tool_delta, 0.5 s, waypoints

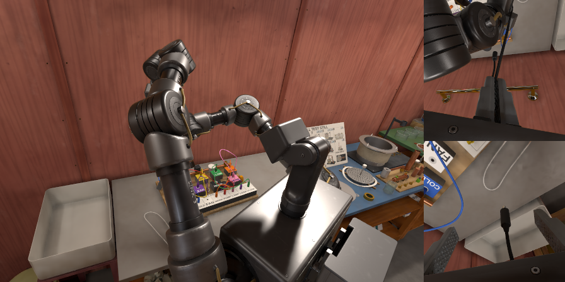R -163 670 789, -35 94 2, -4 0 -100, 103. L -143 372 797, 0 92 39, -100 -1 2, 3. Camera 922, 4 51 86, 100 -7 0

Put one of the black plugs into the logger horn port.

R497500507499496500472 L499500501500500500497
